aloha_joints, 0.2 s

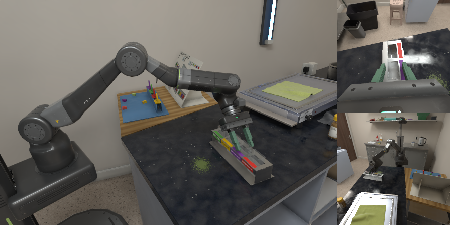R joints 37 67 35 136 -71 86, 601 -531 885, -25 -63 -74, -94 35 2, 46. Torso joints 427. Base. Camera 4 -862 1366, 55 70 -45, 76 -64 -8
[0.646, 1.174, 0.608, 2.382, -1.234, 1.493, 0.42, 0.427, 0.000, 0.000, 0.000]

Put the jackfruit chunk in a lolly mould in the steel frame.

[0.646, 1.166, 0.605, 2.384, -1.241, 1.485, 0.42, 0.427, 0.000, 0.000, 0.000]
